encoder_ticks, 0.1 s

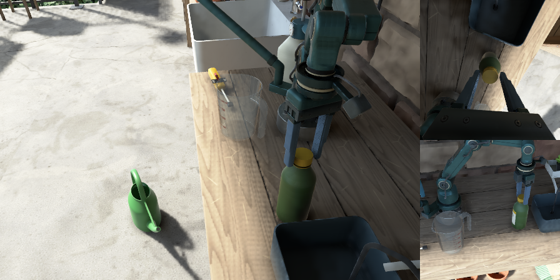R joints -30 29 67 0 84 151, 302 128 167, 1 0 -100, 86 -50 1, 46. Camera 749 290 572, -59 -51 -63, -63 78 -3
1703,2373,2806,2043,3009,3761,46

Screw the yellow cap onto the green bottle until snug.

1704,2373,2800,2044,3016,3763,46
